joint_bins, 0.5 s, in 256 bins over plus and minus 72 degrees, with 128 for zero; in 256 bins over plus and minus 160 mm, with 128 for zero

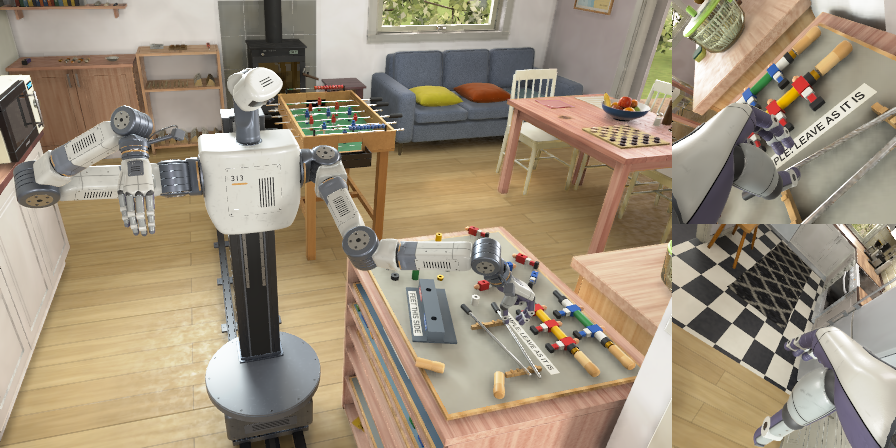R joints 116 73 -63 133 -81 104 -119, 360 -270 355, 0 0 -100, 100 0 0, 96, tips 15 -12 123, 21 106 124, 4 106 125, -13 107 122, -28 104 102. L joints 69 2 64 62 -75 -69 28, 606 610 70, 0 0 -100, -12 -99 0, 24, tips 15 -28 124, 23 -67 125, 6 -66 125, -10 -40 66, -21 -39 60. Torso joints 643. Base. Camera 1472 -126 932, -84 24 -49, 26 97 2

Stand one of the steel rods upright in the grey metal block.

128 128 128 128 128 128 128 255 128 128 128 128 128 128 128 128 128 128 128 128 128 128 128 122 128 130 126 132 134 131 64 128 128 128 128 128 128 128 128 128 128 128 128 128 128 128 128 128 128 128
